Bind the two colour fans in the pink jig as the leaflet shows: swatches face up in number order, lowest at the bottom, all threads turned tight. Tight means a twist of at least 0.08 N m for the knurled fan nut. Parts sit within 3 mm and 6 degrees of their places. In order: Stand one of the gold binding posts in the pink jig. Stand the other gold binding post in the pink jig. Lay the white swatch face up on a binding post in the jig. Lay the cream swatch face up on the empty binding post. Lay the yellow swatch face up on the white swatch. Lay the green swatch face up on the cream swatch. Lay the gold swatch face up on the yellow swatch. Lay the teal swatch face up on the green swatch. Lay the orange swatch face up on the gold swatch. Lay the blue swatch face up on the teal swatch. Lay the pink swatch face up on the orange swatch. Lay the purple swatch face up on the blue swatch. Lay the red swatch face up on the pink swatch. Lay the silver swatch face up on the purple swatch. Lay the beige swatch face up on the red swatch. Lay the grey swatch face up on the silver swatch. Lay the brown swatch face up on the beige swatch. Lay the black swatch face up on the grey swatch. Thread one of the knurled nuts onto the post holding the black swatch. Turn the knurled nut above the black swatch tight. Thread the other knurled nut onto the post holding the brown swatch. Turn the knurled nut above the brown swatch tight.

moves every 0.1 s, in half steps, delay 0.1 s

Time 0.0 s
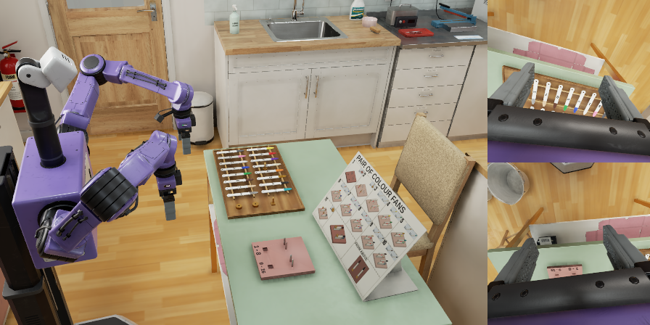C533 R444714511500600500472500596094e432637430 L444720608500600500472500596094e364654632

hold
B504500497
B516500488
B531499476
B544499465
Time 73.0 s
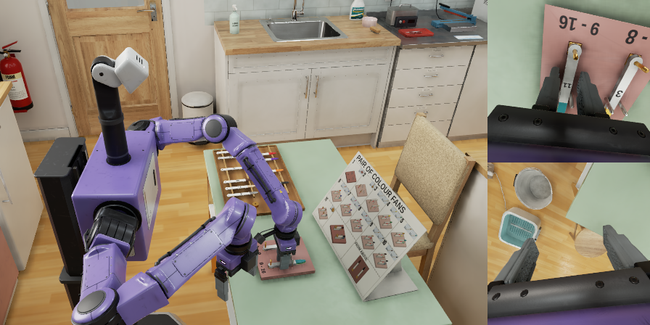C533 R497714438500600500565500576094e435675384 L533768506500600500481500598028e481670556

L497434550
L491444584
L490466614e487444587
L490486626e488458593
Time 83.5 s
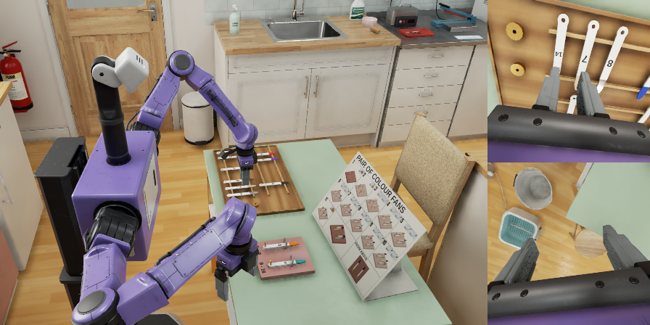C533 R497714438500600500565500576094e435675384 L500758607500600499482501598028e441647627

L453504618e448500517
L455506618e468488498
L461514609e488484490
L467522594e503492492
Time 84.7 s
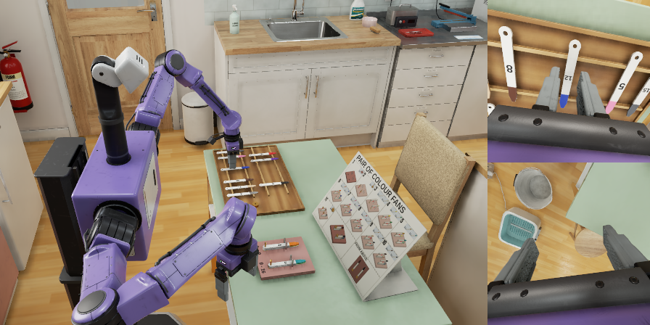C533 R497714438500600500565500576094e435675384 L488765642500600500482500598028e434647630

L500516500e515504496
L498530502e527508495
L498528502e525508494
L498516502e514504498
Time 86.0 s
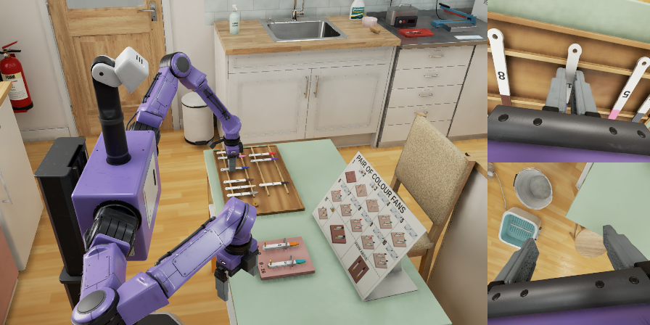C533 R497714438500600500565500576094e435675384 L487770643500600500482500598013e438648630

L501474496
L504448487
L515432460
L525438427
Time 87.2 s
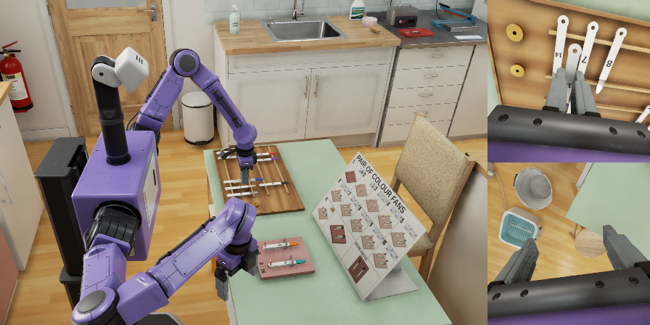C533 R497714438500600500565500576094e435675384 L502757601499600501482499598013e450636608

L545500382e545506441
L545500382e543510440
L545500382e541512438
L545500380e540514434
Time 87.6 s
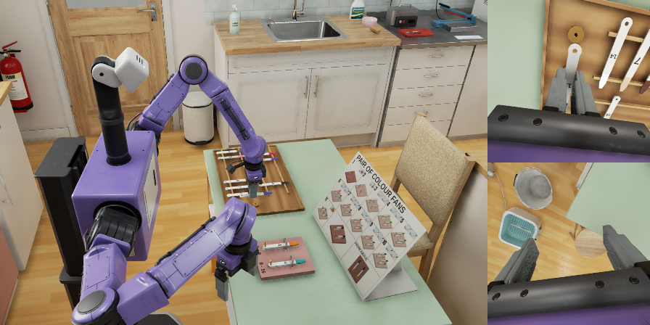C533 R497714438500600500565500576094e435675384 L511757577499600501482499598013e460637592

L545500380
L545500380
L545500380
L545500380
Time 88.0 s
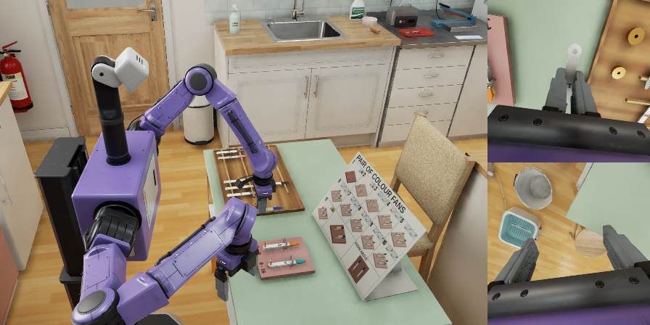C533 R497714438500600500565500576094e435675384 L518757555499600501482499598013e467641579

L545498380
L545498382
L543502382
L541506381
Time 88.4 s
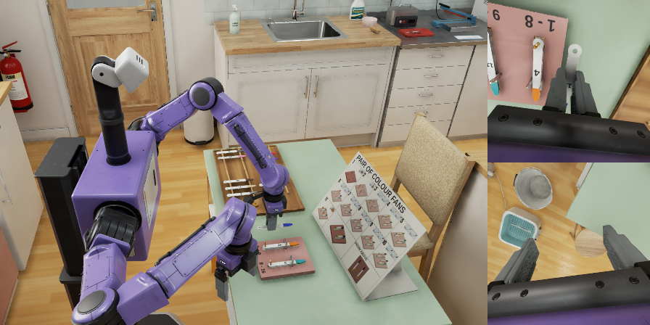C533 R497714438500600500565500576094e435675384 L525757535499600501482499598013e471646568

L536510388e524556443
L530512400e525558462
L522512423e524552480
L516510446e520542491
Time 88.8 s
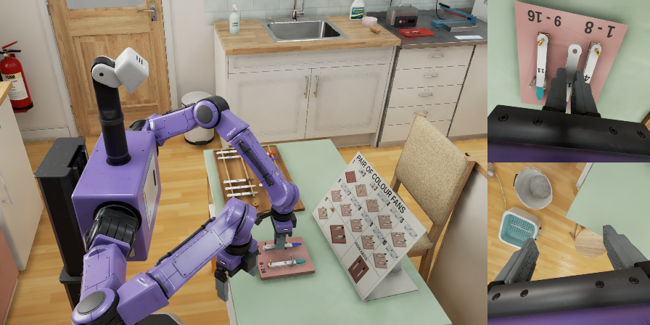C533 R497714437500600500565500576094e435675384 L531759515499600501482499598013e475656557

L509506473
L504502490
hold
hold
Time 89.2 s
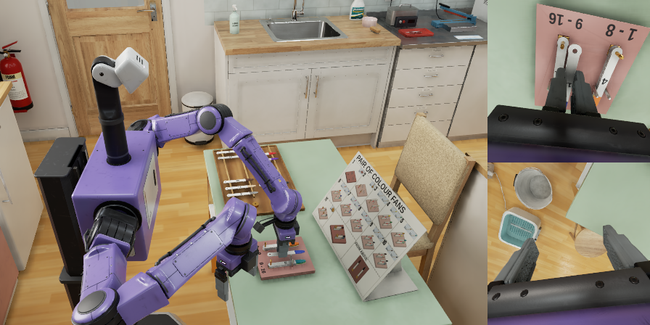C533 R497714438500600500565500576094e435675384 L532760510500600500482500598013e478661556

L504500487e504512499
L506502475e509524495
L506506477500498500500e509524495
L502510488
L500514498
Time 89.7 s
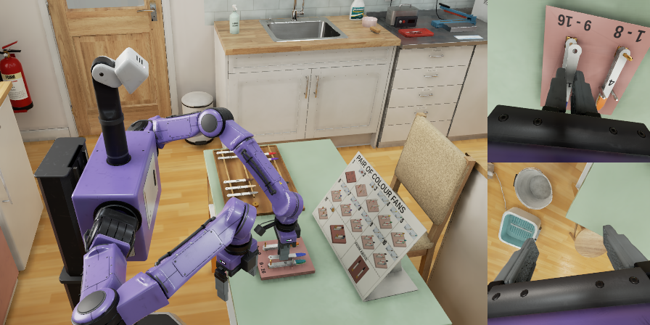C533 R497714438500600500565500576094e435675384 L533761506500600500481500598013e479665555

L500518500
L500526502e510520504
L502532500e512526510
L500526500
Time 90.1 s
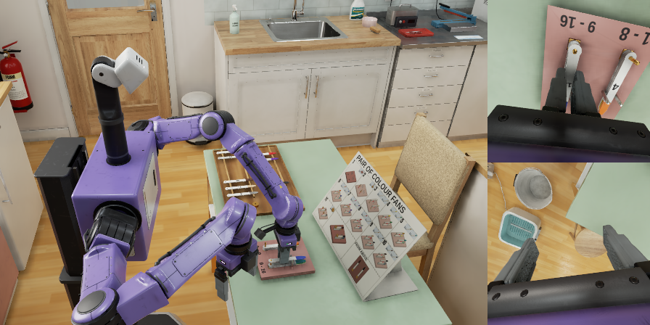C533 R497714438500600500565500576094e435675384 L533765506500600500481500598013e480668556

L500512500500500500515
hold
hold
L500502500
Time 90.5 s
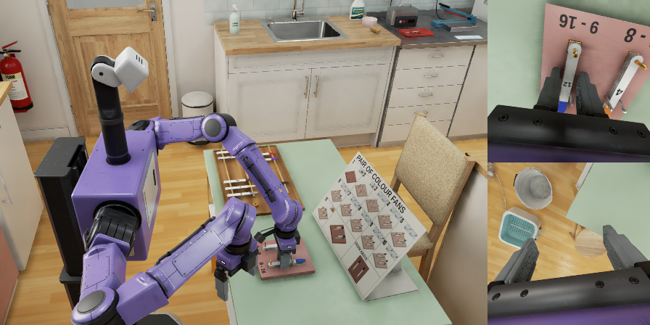C533 R497714438500600500565500576094e435675384 L533767506500600500481500598028e481669556

hold
hold
hold
L497472506
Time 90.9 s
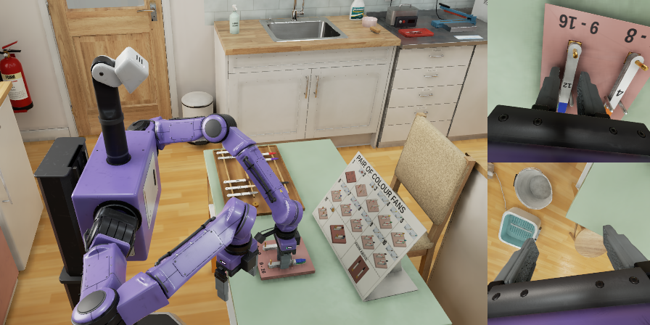C533 R497714438500600500565500576094e435675384 L533767506500600500481500598028e481670556

L495448517
L486436548
L473448583
L465468608e479432586
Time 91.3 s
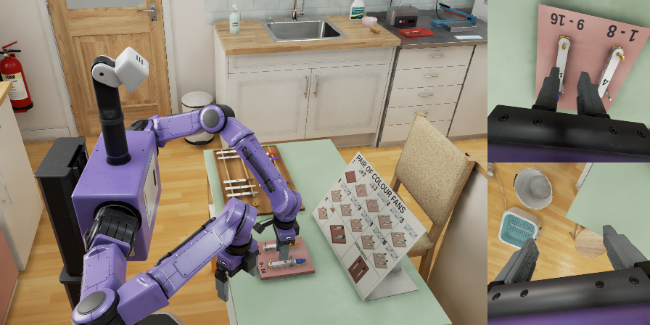C533 R497714437500600500565500576094e435675384 L531758514500600500481500598028e478659562

L461486621
L458498625
L458502625
L458504625e469468586
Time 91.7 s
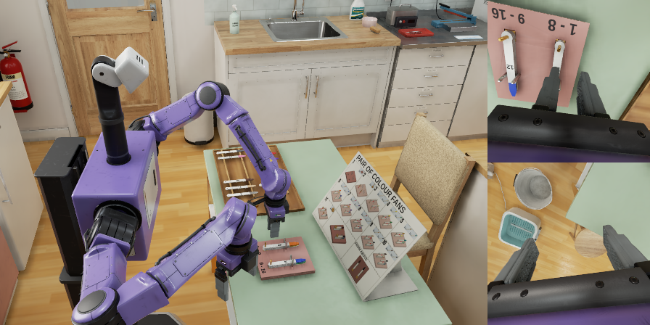C533 R497714438500600500565500576094e435675384 L525756533500600500481500598028e475651575

L458502625e464474587
L458502625e461478587
L460502625e457480582
L460504625e455486582
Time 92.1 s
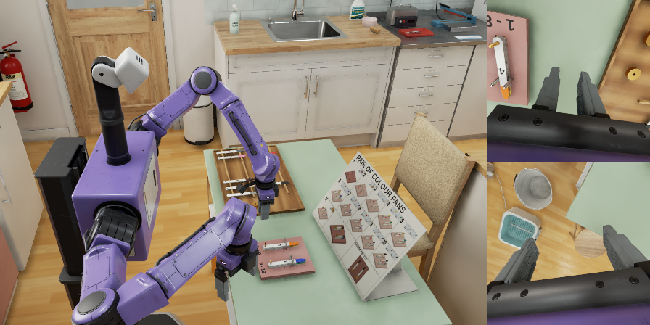C533 R497714438500600500565500576094e435675384 L518757556500600500481500598028e469645591

L458504625e449490581
L458504625e445494580
L458502625e442498577
L460502625e438502575
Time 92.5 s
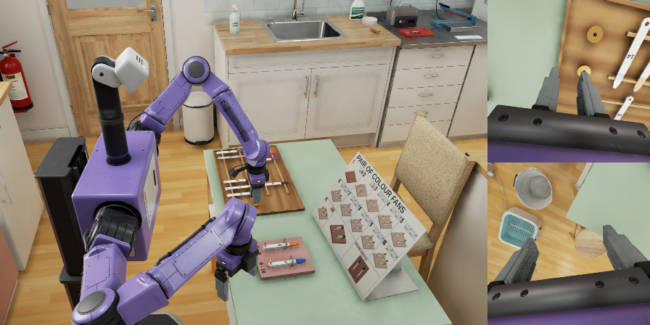C533 R497714438500600500565500576094e435675384 L510757581500600499481501598028e457643610

L458504627e435506572
L458504627e431510567
L458504625e430514563
L460504625502502500500
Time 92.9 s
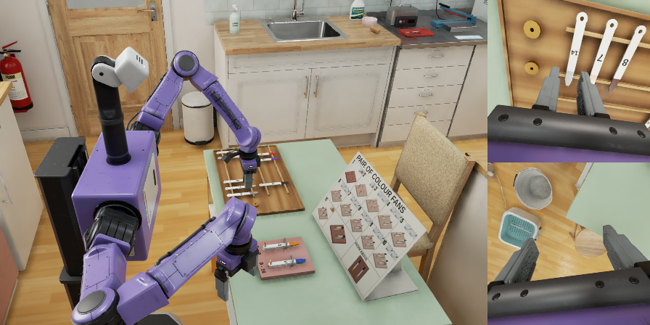C533 R497714438500600500565500576094e435675384 L503757601500600499481501598028e447644620

L460502625
L458502627
L458504627e449506524
L458504627e468496507
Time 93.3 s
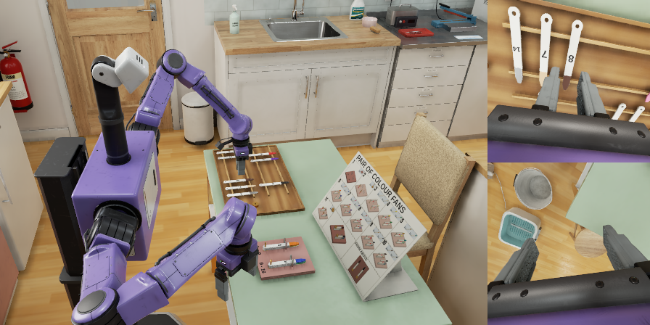C533 R497714438500600500565500576094e435675384 L495758627501600499482501598028e432648631

L458504627e485488493
L460502627e495490491
L460502625e503496496
L462510615e510506502
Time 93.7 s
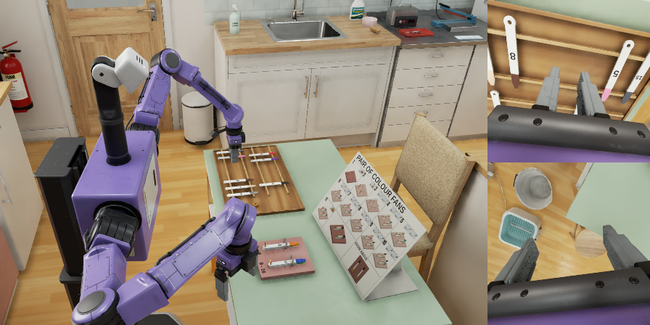C533 R497714438500600500565500576094e435675384 L489758647500600499482501598028e429646631

L466522600e517514507
L476532567e525518506
L490534537e528516503
L496524513e522510500
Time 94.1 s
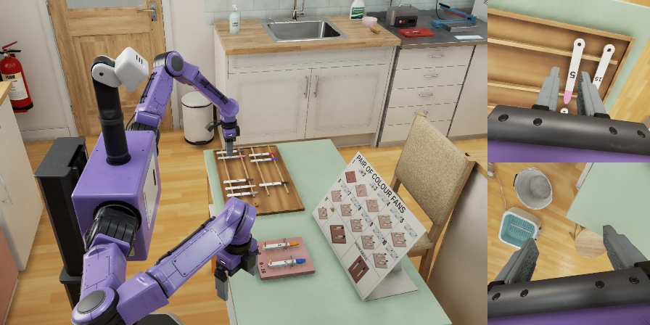C533 R497714438500600500565500576094e435675384 L483764664500600499482501598028e433649632

hold
hold
hold
hold
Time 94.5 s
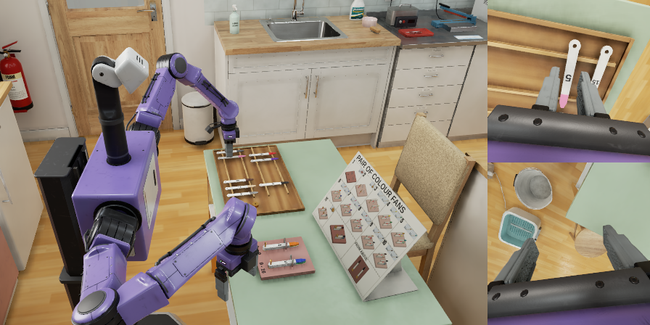C533 R497714438500600500565500576094e435675384 L483765664500600500482500598028e434650632

L500516500
L498530502
L498532502
L500518502
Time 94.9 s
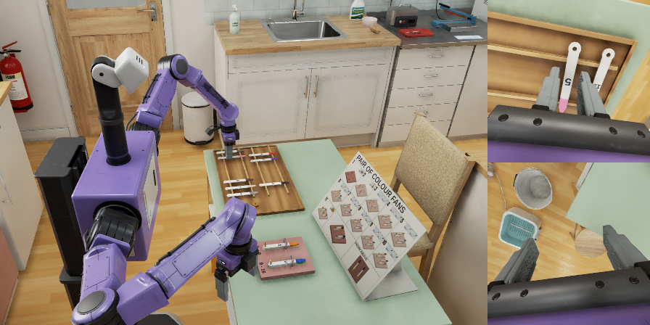C533 R497714438500600500565500576094e435675384 L483769665500600500482500598028e436652633

L500506500
hold
hold
L500500500500500500472
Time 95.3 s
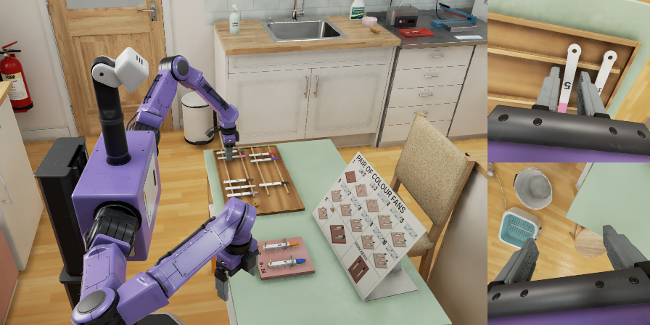C533 R497714438500600500565500576094e435675384 L483770665500600500482500598028e436653633

L500500500
hold
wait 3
L501474496
L504448487e496462475
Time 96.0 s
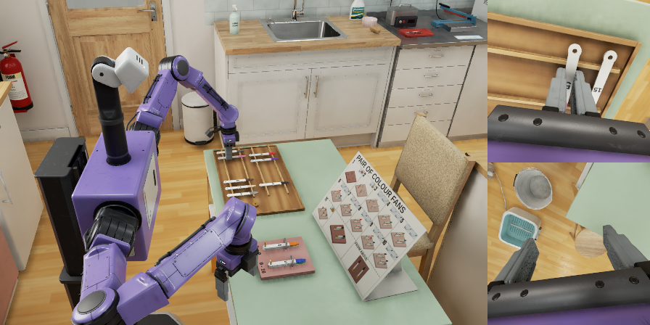C533 R497714438500600500565500576094e435675384 L483770665500600500482500598013e436652633

L515432458e506444454
L527438426
L536460399
L542482386
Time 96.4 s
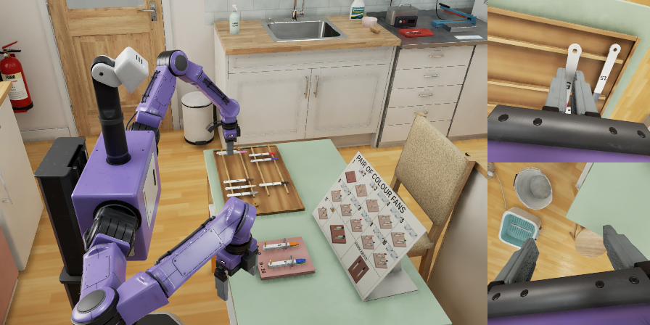C533 R497714438500600500565500576094e435675384 L486758656500600501482499598013e438641623

L543496382
L543500380
L543500380
L544500378
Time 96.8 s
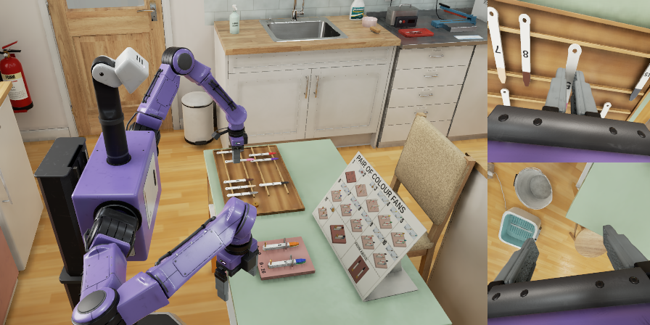C533 R497714438500600500565500576094e435675384 L494757634500600501482499598013e446637612

L546500378
L545500380
L543500380
L543500380
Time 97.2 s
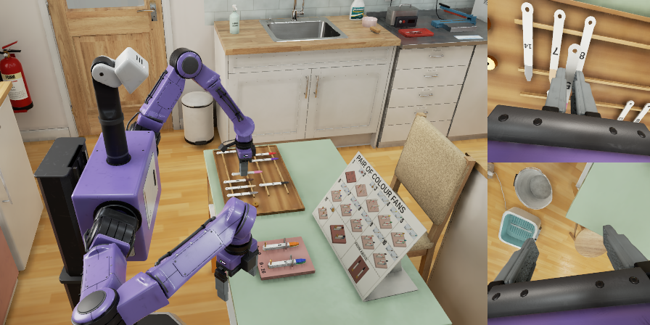C533 R497714438500600500565500576094e435675384 L502757611500600501482499598013e454635600

L543500380e535502441
L546500378
L545500380
L545500380
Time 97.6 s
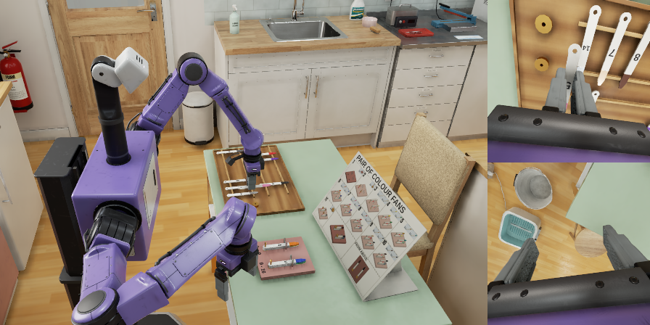C533 R497714438500600500565500576094e435675384 L510757589500600501482499598013e460635587

L545500380
L546498378
L546498378
L545500380e524528441
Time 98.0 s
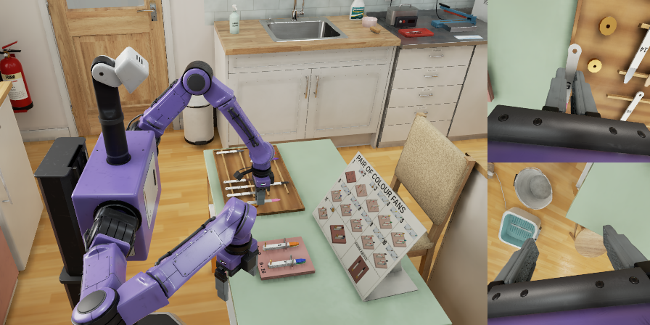C533 R497714438500600500565500576094e435675384 L517757570500600501482499598013e464638577

L543502380e524532445
L541506381
L536508388
L528512397e520538453
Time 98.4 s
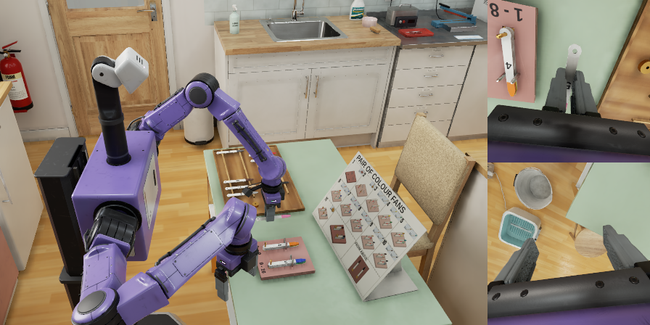C533 R497714438500600500565500576094e435675384 L524758547499600501482499598013e468643566

L520512420e521532475
L514510444e517526493
L507506471
hold
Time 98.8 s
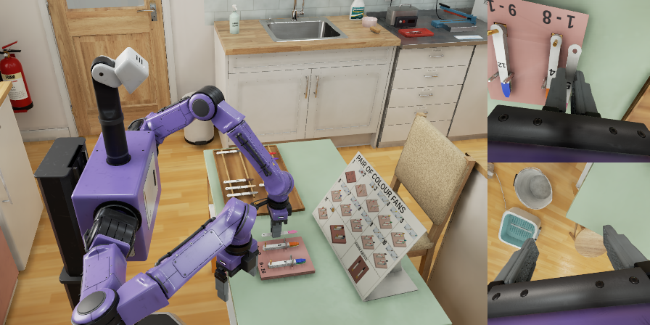C533 R497714438500600500565500576094e435675384 L529760530500600500482500598013e472650559

hold
hold
L502500486
L504502474e507512495
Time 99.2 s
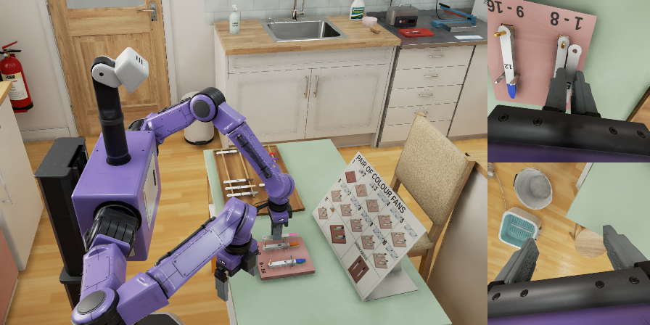C533 R497714438500600500565500576094e435675384 L529760529500600500482500598013e472650559

L504506476e510514500
L502510488500498500500e511512508
L500514498e507510505
L500516502
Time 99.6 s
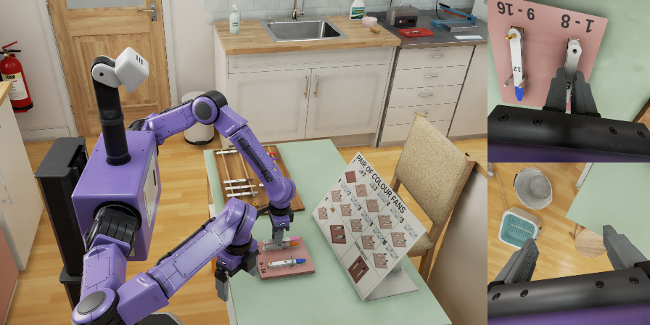C533 R497714438500600500565500576094e435675384 L529761526500600500482500598013e474653559

L500522502
L500526500
L500522500
L500512500500500500515
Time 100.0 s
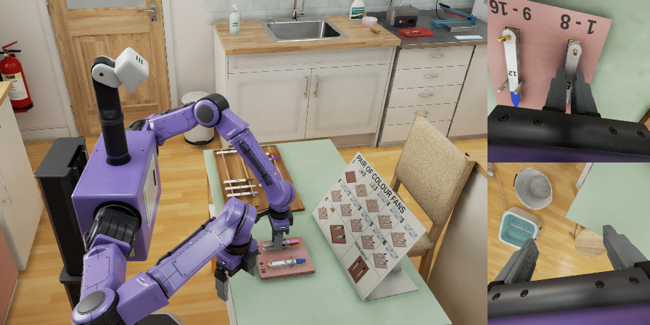C533 R497714438500600500565500576094e435675384 L529766526500600500481500598013e475655559

hold
hold
hold
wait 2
L499474508
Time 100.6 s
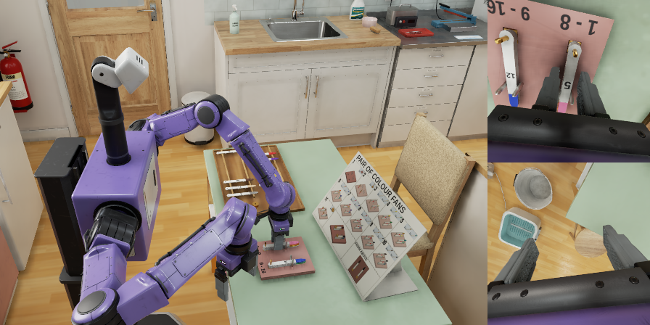C533 R497714438500600500565500576094e435675384 L529766526500600500481500598028e475656558

L498448522
L494440556
L492454592
L489476620
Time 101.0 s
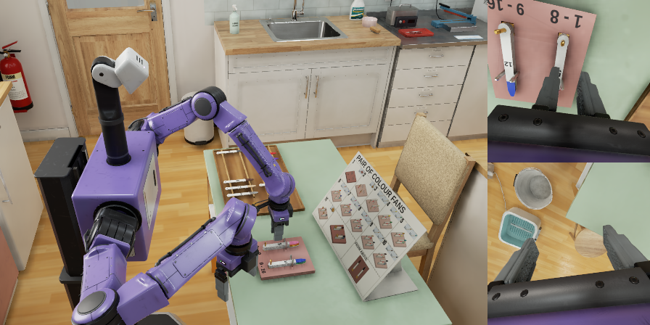C533 R497714437500600500565500576094e435675384 L529757535500600500481500598028e472648565

L489492630
L489502632
L489502630
L489502632
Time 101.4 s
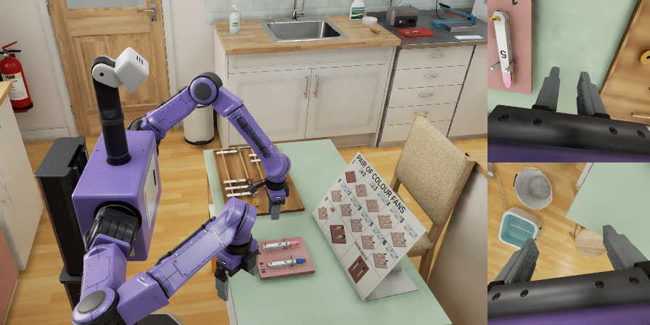C533 R497714438500600500565500576094e435675384 L527757559500600500481500598028e469644579

L489502632e483496584
L489502632
L487504632
L487504632
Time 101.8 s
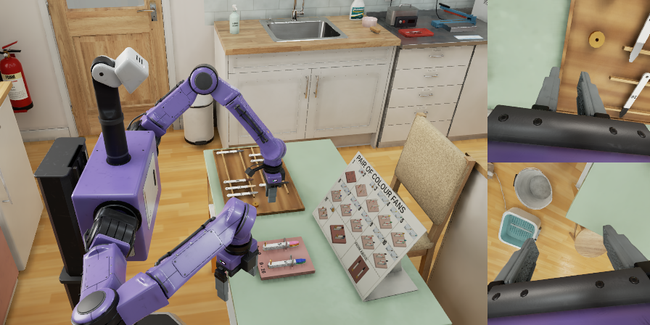C533 R497714438500600500565500576094e435675384 L525757583500600500481500598028e466644594

L489502632
L489502630
L489502630
L489502632
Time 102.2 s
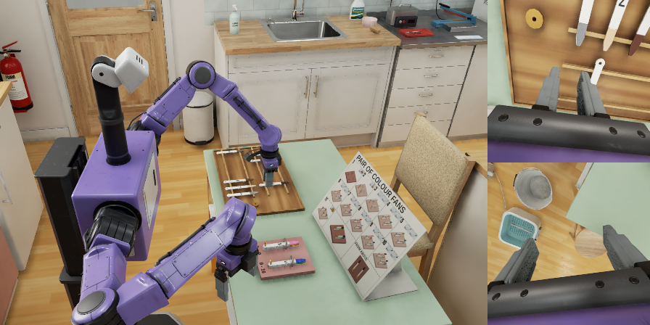C533 R497714438500600500565500576094e435675384 L524758608500600500481500598028e462646607

L489502632e472528568
L489502632
L489504632
L489504630
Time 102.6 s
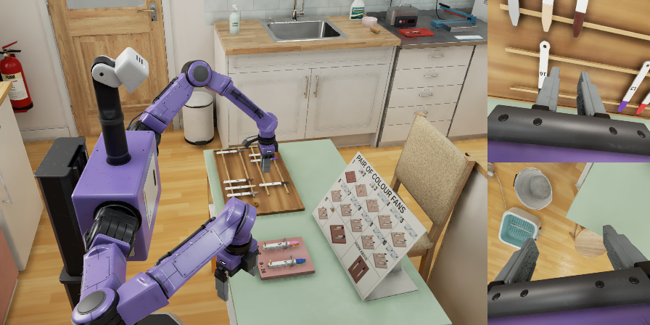C533 R497714438500600500565500576094e435675384 L522758629500600500481500598028e458650617

L490504628
L491512620
L492520606
L493532574
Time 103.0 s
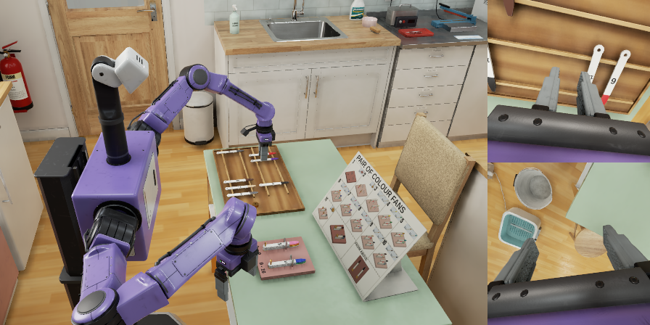C533 R497714438500600500565500576094e435675384 L520759652500600500481500598028e455658626

L497534540
L500526514
hold
hold
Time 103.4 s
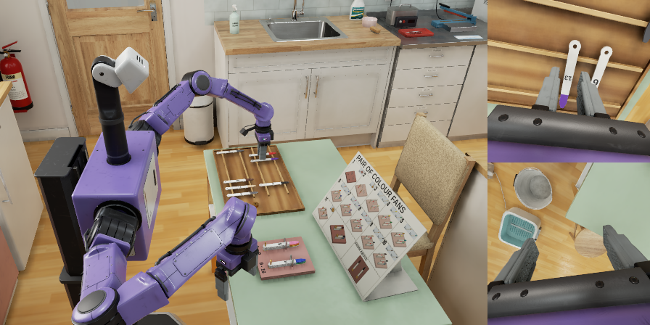C533 R497714438500600500565500576094e435675384 L520765660499600500481500598028e456665629

hold
hold
L500516502500502500500
L498530502
L498530502
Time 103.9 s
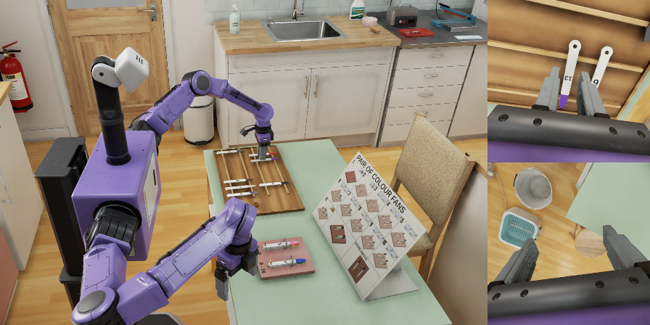C533 R497714438500600500565500576094e435675384 L520766660500600500482500598028e457666629

L500518500
L500506500
hold
hold
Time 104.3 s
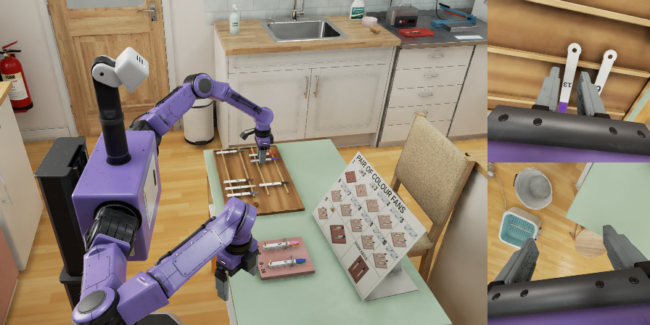C533 R497714438500600500565500576094e435675384 L520770660500600500482500598028e457668629

L500500500500500500472
hold
hold
hold
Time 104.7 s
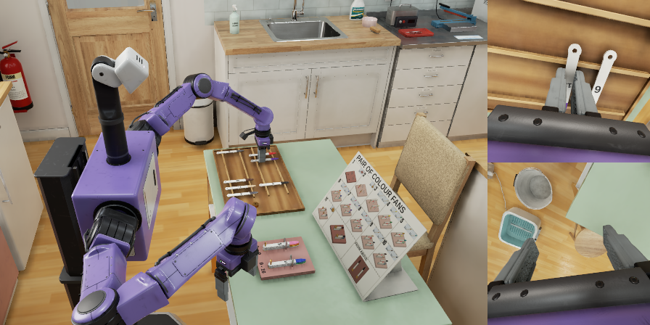C533 R497714438500600500565500576094e435675384 L520769660500600500482500598013e457668629

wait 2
L501474496
L500450488e480468499
L503432458
L505438424
L508458396
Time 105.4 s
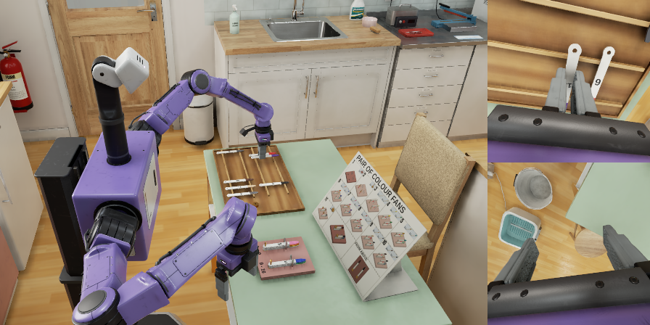C533 R497714438500600500565500576094e435675384 L520763657500600500482500598013e455662629

L510480382
L511496376
L512500374e520466455
L510500374
